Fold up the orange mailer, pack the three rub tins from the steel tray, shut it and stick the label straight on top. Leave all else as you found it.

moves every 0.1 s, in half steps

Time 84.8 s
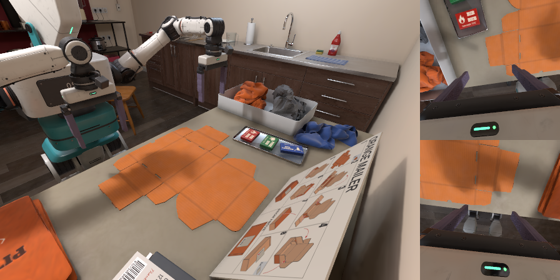C535 R411593383500600500433500426128e354538335 L501583452500600500433500426128e453522510

R500500500500500500468
R483484490
R456460477500504500460
R439446470499504502460e442472481
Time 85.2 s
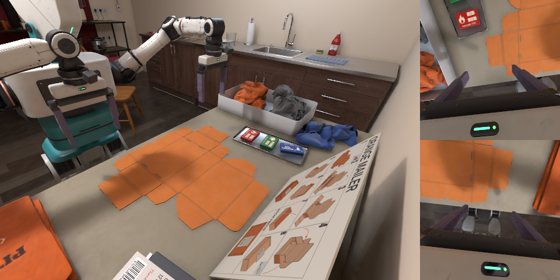C535 R404588379500600500432500427118e349537333 L501583452500600500433500426128e453522510

R435442468499504502460e431458488
R435442468499504502460e430462490
R435442468499504502460e428464493
R436442466499504502460e426460501
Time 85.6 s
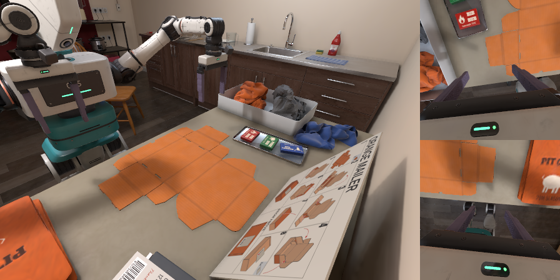C535 R390574372500600499430499429088e333528331 L501583452500600500433500426128e453522510

R435444468499504502460e422460508
R453458478499504502460e445474508
R480482491499502502460
R498498496499500502460
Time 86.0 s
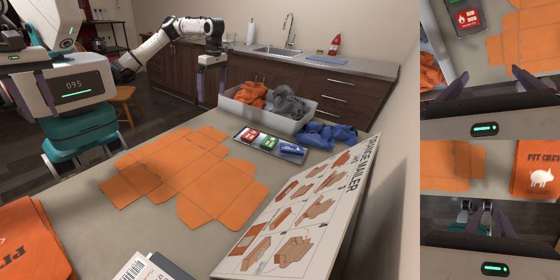C535 R382567368499600499428499430031e321523332 L501583452500600500433500426128e453522510

R501502498499500502460
R500500500499500502480
hold
hold
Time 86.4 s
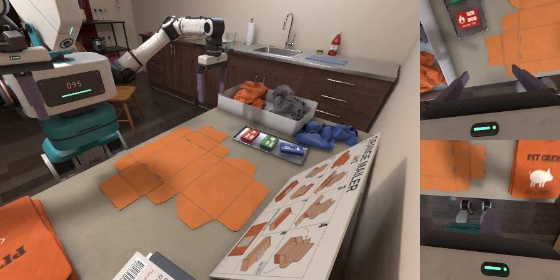C535 R382567368499600498428498430000e322523332 L501583452500600500433500426128e453522510

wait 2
L502500501
L502498504498500499500
L501496505497502498500
L502494508494502499500
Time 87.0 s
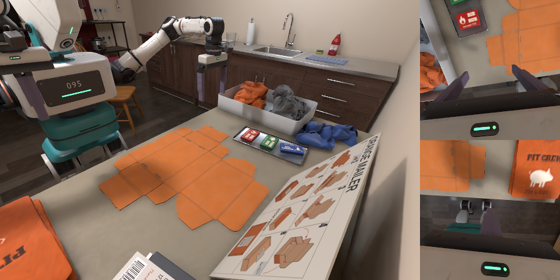C535 R382567368499600498428498430000e322523332 L501582453501600498432499426128e453523512

L504492509492502498500e492500518
L507492511492504498500
L506488510490504497500
L506490513489504496500e490508529
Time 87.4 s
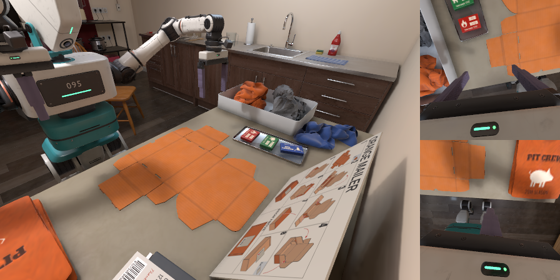C535 R382567368499600498428498430000e322523332 L503580456503600491430495428128e452524517

L505490515489506496500e487508532
L505488515487508495500e488512533
L506488513485508494500e488518537
L505490512483510493500e488520537
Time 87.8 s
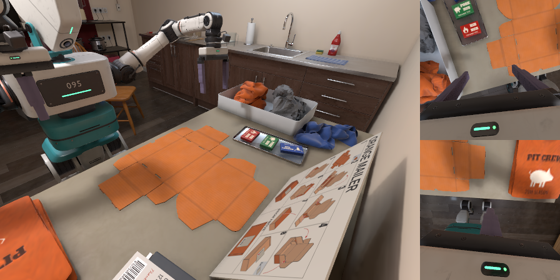C535 R382567368499600498428498430000e322523332 L504578459506598479426491434128e449527524

L504490509483512493500e488526537
L503490506482512492500e490530538
L503490502480512491500e490534538
L501490498478514490500e491538536
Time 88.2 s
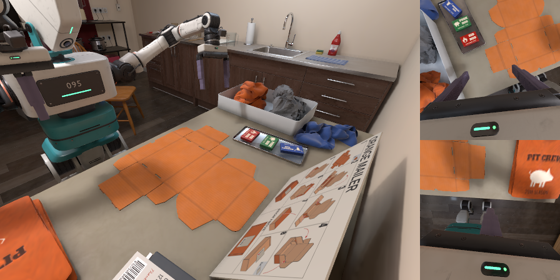C535 R382567368499600498428498430000e322523332 L505576460510593464419487443128e446534533

L499490493478518490500e494542531
L497490485477520487500e496546528
L497488477476520486500e497550526
L494484471474522485500e499554522
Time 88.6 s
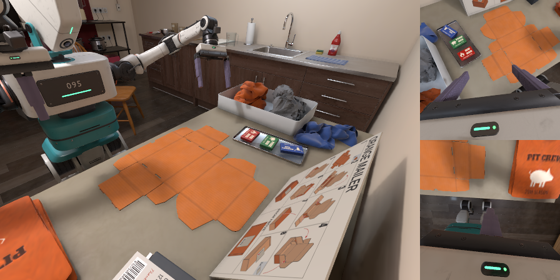C535 R382567368499600498428498430000e322523332 L504573457512585448411486457128e445544540

L489480464473524482500e505558515
L485476454474528481500e509560508
L482472446473530478500e514558499
L479466440473530475500e517558494
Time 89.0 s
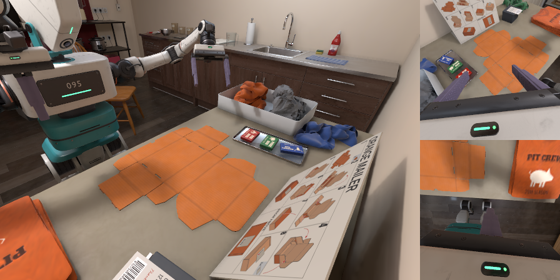C535 R382567368499600498428498430000e322523332 L500567445511568428402496482128e447557541

L476460433473530471500e520554486
Re500500500 L474456428474532465500e524548479
L481456425478532453500e528542475
L489456418481532436500e528528472
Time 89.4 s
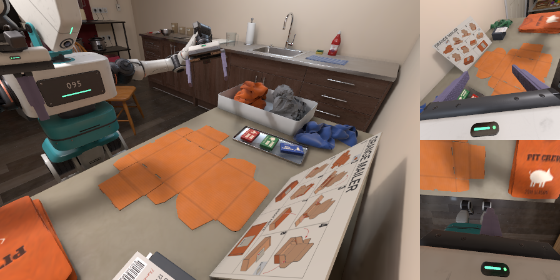C535 R382567368499600498428498430000e322523332 L496558429511551415404527504128e452568537

L505466422490526421500e519514479
L522474434497520408500e511498488
L531482446502516400500e503488499
Re500504500 L534486457508514394500e495484509
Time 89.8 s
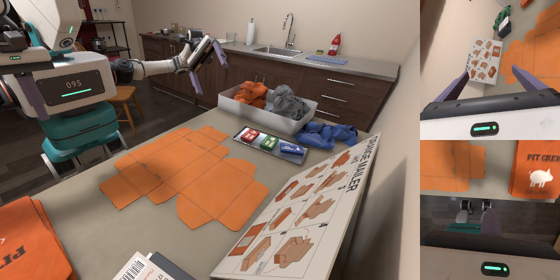C535 R382568368499600498428498430000e322522332 L500553415528537411447583518128e456569533

L528486467513512392500e493486512
L513484473513514392500e491488516
Re499498502 L495484472516518392500e487488515
L477482471516518392500e489490512
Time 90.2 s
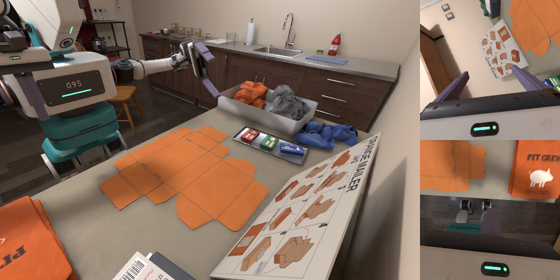C535 R382568368499600498428498430000e322523332 L501549408540517410529591530128e454566535

L459480472515520393500e489496512
L439490474515524393500e487496515
L420494475512526394500
L403498477508526397500
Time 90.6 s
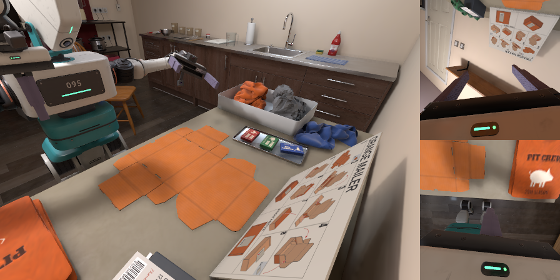C535 R382567368499600498428498430000e322522332 L486547402528497404590535525128e451565538

L387502480505528399500
L373504488499532401500
L356502494490536400500e494506506
L340494501480542401500
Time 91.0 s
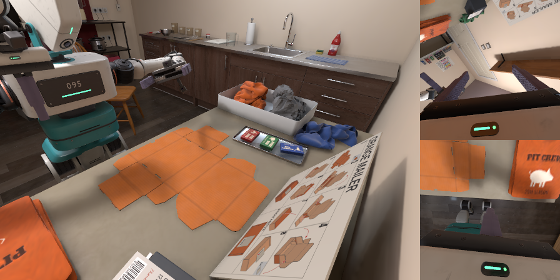C535 R382568368499600498428498430000e322523332 L456547399495483402592460502128e449565540

L337488511475546407500e511504488
L346492520475550414500e522504478
Re498498499 L363502526481554425500e526480471
L385518531489554431500e527468465
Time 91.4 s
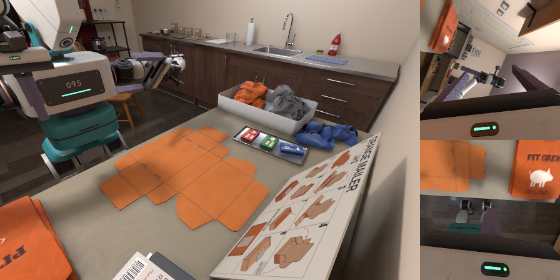C535 R382567368499600498428498430000e322522332 L430546402459481411560421489128e452566537

L378536544493566420500e533446454
L376562556502574404500
L399590564511576396500
L439608567523568396500
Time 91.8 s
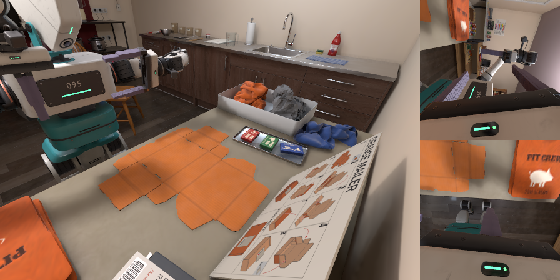C535 R382567368499600498428498430000e322523332 L411555411424514437503403475128e458559530

L492600558531548414500e516422452
L528572544531528437500e507438463
L545556537529518445500e503446467
L557546533530512448500
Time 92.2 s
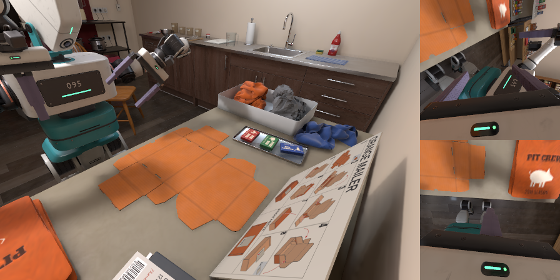C535 R382567368499600498428498430000e322523332 L418572421432563462451423459128e460545521

L566534533529506450500
L572522534528502451500
L573510533527500456500
L573500530526496459500e489456480
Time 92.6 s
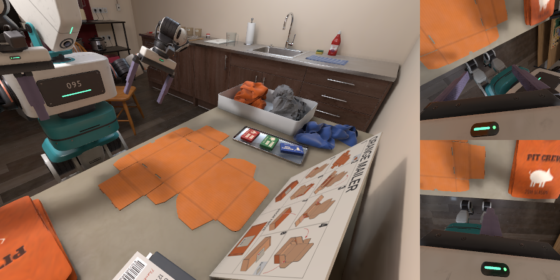C535 R382567368499600498428498430000e322523332 L434576429460589480428456446128e459536516

L569492528522492462500
L562486528520492465500
L556482527520492470500
L549478523516490472500
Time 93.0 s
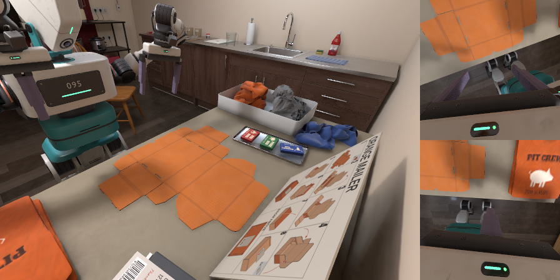C535 R382567368499600498428498430000e322523332 L448573436485599493425484436128e457528513

L541478521513490477500
L536480518511492481500
L529484514509494484500
L519486511507496488500
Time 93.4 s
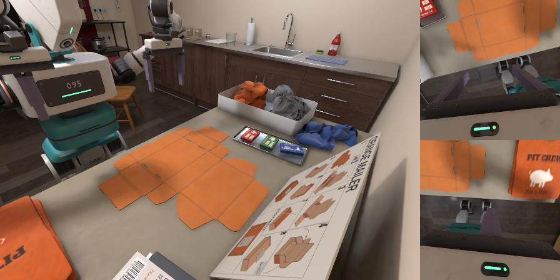C535 R382567368499600498428498430000e322523332 L455568439498600500427499431128e455525511

L511490509505498491500
L504496505502498497500
L502500501
hold
hold
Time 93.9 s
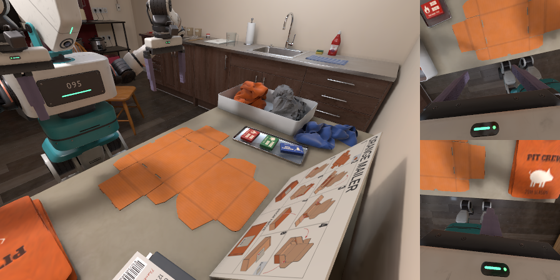C535 R382567368499600498428498430000e322523332 L456567440501600501428502430128e454524511

hold
B499500505
B496500516
B493500530
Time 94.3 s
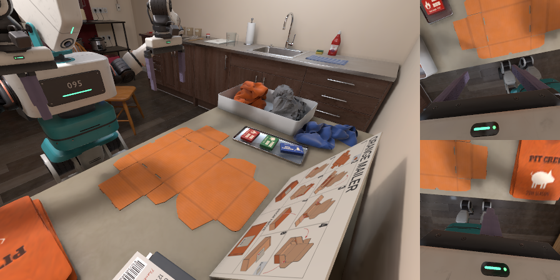C535 R383568369499600498430498429000e324523332 L456568443501600501430502429128e452524513

R501500503 B490500543
L501500503 B488499553
R502500501 B486499562
B485499568
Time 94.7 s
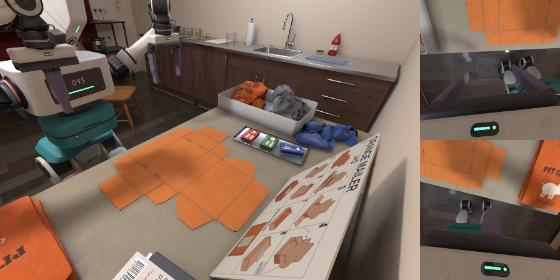C535 R391568380499600498442498419000e339523333 L452568464501600501442502419128e437524533

B484499572
B483499573
B484499571
B485499567
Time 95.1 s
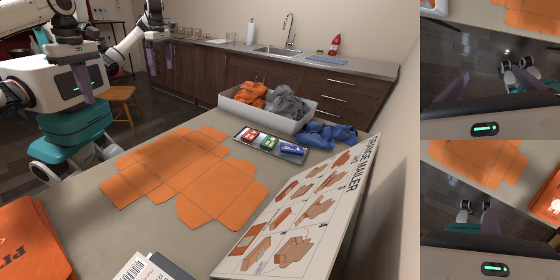C535 R400567398499600498464498407000e359523339 L438568495500600501464501407128e410524556

L500500500 B486499561
B488499552
B491500541
L501500498 B494500529
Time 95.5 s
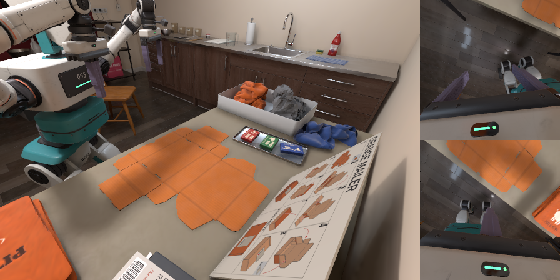C535 R403567410500600498478498402000e372523346 L426568511500600501478501402128e387524568

L502500497 B496500517
R499500497 B502500505
B513500499
B528500499
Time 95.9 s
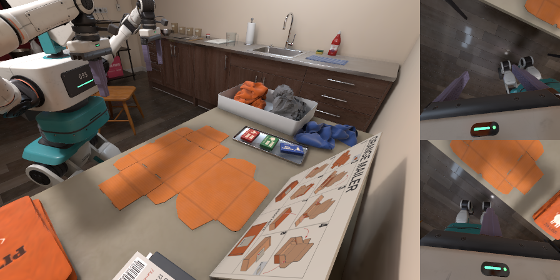C535 R407567411500600498480498402000e376523347 L428567512501600501480502402128e385524569

B542500500
L504502500 B551500500
B556500500
B556500500
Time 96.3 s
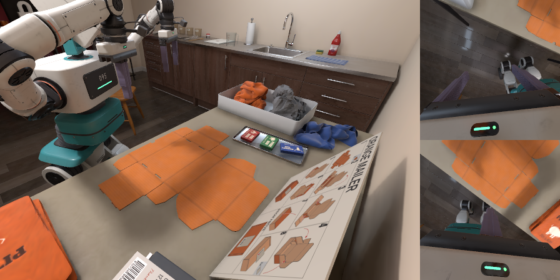C535 R427567408500600498480498402000e397523344 L448567509500600502480502402128e406524566

B551500500
B541500500
B528500500
B513500500
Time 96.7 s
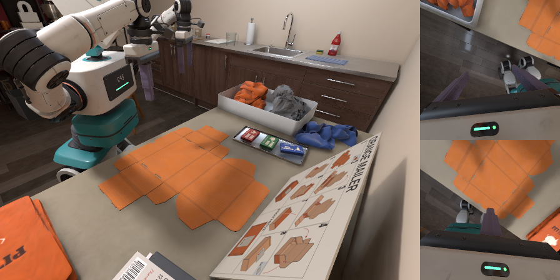C535 R447568405499600498480498402000e416523341 L468568507500600502480502402128e425524564

B502500495
B497500483
B497500468
L502500497 B497500455
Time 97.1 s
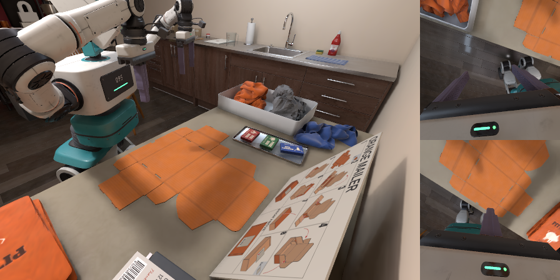C535 R442567400500600498473498404000e411523339 L470567500500600501473501404128e431524561

R499500497 B497500444
B496500436
B496500431
B495501430
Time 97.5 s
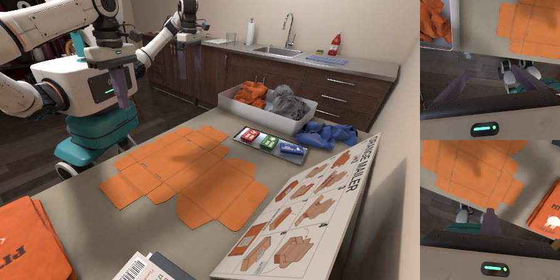C535 R428567387499600498454498411000e386523334 L476567479500600502454502411128e449524547

B495501432
L500500500 B496500437
Le495494501 B497500445
B497500456
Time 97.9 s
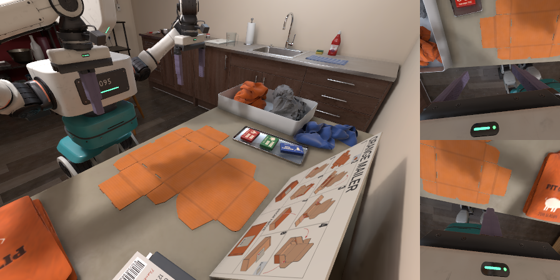C535 R414567377499600498439498421000e361523333 L478567459501600502439502421128e464523530

B498500469
L501500503 B499500484
R503500502 L501500503
hold
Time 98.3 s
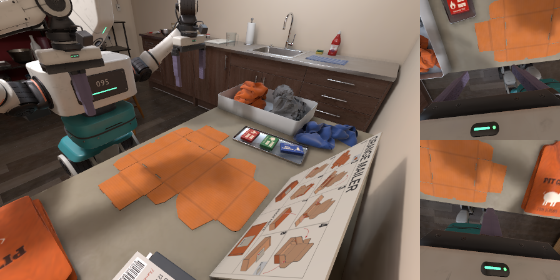C535 R411567376499600498435498424000e354523334 L478567455501600501435502424128e468523525

hold
L500500500
hold
hold
R500536500 L501536498500500500460
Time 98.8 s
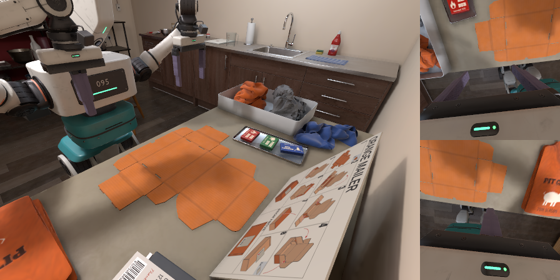C535 R411568376499600498435498424000e354523334 L478568455501600501435502424128e468523525

R499572497 L502572497500500500460
R501586498 L502586497500500500460e514530512
R500584500500502500500 L502584497500502500500e512526511
R498582499 L502582497500502500460e513526505
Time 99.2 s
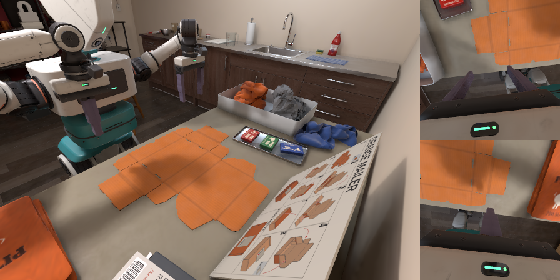C535 R410587376498600498435497424000e355529330 L478587454501600502435502424089e471529527

R499582497 L502584497500500500460e512528507
R499582497e499530486 L502584497498500499460e513530505
R501582498e501530487 L502582497498502499460e514528503
R501582498501502498500e505534487 L501582498500502500460
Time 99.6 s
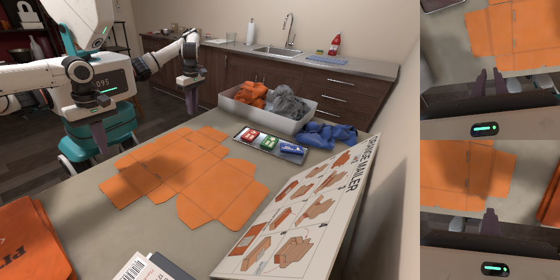C535 R411606375499600498434498424000e355536327 L478606454501600502434502425010e474535528

R500582500e507534488 L501582498e520538497
R500574500e509530492 L501574498
R500562500 L501562498
R500546500 L499546497
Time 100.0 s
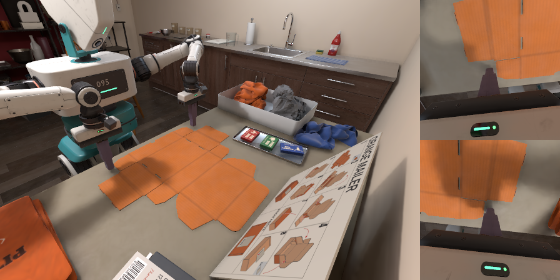C535 R410621375499600498434498425000e357544325 L479621453501600502434502425000e478542526

R502532501 L498532499
R500518500 L500516500e505516503
hold
L500506500
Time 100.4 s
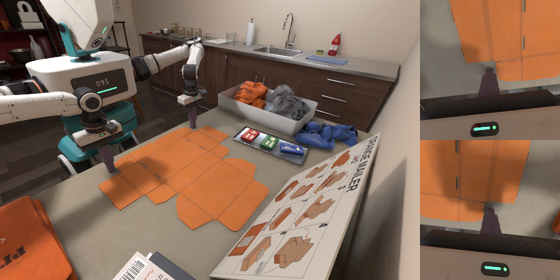C535 R411624375499600498434498425000e358545324 L478624453501600501434502425000e479545526

L500506500500500500500
hold
hold
R505502507 L496504495
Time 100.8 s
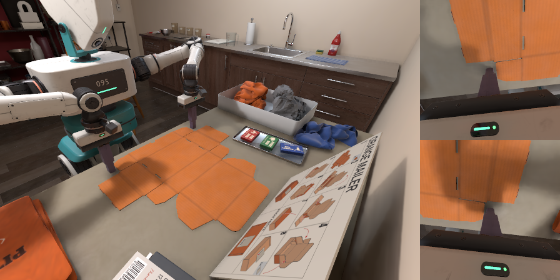C535 R411624375499600498434498425000e358545324 L478624453501600501434502425000e479545526

R513500514 L491502488
R513500514 L489502487
R508500507 L491500488
R501498498 L488500489
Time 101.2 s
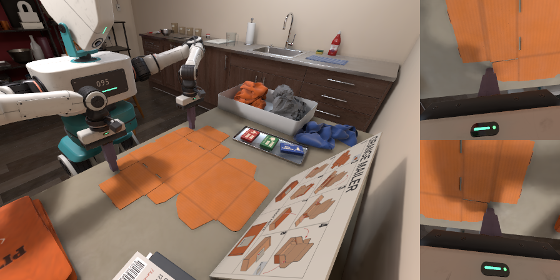C535 R412624377498600498434497425000e362545325 L477624451502600502434503425000e479544524

R499498490503498499500 L484498484499498502500
R494498478503496499500 L474498476
R492498470501496498500 L469498469496496502500
R488498468501496498500 L468498468496494502500
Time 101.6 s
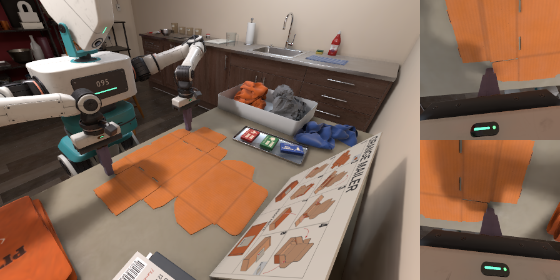C535 R410624371498600497436497423000e357546324 L473624447502600502436503423000e481542519

R490498469501494498500 L469498469
R493498475 L474498473497498501500e502484471
R497494485 L481496480496498502500e499486481
R502478497504498498500 L488480484496498502500
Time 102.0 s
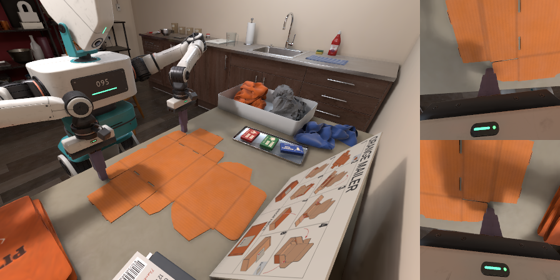C535 R408623366498600497438497422000e350548322 L469623443502600503438503422000e482539513

R508462507 L489462487
R512454516498500499500e516468512 L487454483500500500500
R512460516497500501500 L487460483501500498500
R499502497507500495500 L502502501492500507500
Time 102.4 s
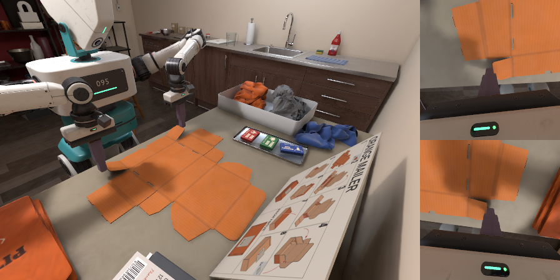C535 R409615367498600496438496422000e352542324 L467615441503600503438504422000e480534511

R485544478517500487500 L517544519482500515500
R488548484520500486500 L513550514482500515500
R501530503517500487500 L497530498484500512500
R509502512513500489500 L490500490487500511500
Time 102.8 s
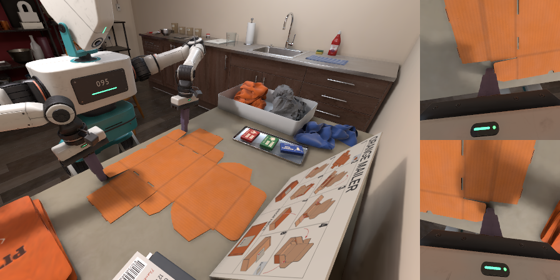C535 R407623365507599509438511422000e339552320 L469623443493599492439489422000e480545523

R512476516509500492500 L489476487488500509500
R516458521509500492500 L484460479490500506500
R522452526508500493500 L477452471492500507500e496478491
R528456536507500495500e527474506 L471456463493500505500
